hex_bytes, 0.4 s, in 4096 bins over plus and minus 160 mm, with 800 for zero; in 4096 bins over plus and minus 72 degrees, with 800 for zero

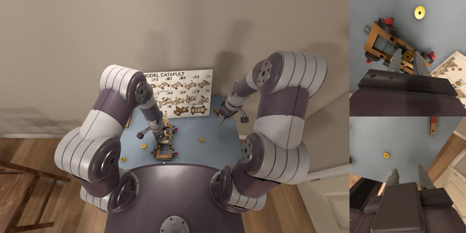R 260 632 383, -1 100 0, 85 1 52, 53. L -92 727 328, -1 100 1, -44 -1 90, 33. Base. Head 0 57. Camera 804, 0 84 54, 100 0 0

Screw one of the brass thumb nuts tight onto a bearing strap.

8008008008008008006FF7FE8027F7800802277A67800800800800800
